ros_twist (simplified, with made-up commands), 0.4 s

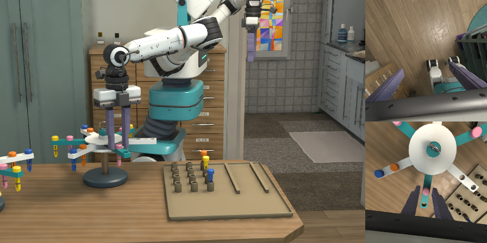R 5 -659 147, -1 0 -100, 72 69 -1, 33. L 320 190 292, 0 0 -100, 0 -100 0, 128. Base. Camera 495 -2139 620, -19 95 -25, 98 20 0

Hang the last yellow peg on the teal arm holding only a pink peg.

right_twist: {linear: {x: 0.038, y: 0.025, z: 0.063}, angular: {x: 0.00, y: 0.00, z: 0.08}}
right_gripper: {position: 0.034}
left_twist: {linear: {x: 0.000, y: 0.000, z: 0.000}, angular: {x: 0.00, y: 0.00, z: 0.00}}
left_gripper: {position: 0.128}
cmd_vel: {linear: {x: 0.000, y: 0.000}, angular: {z: 0.000}}
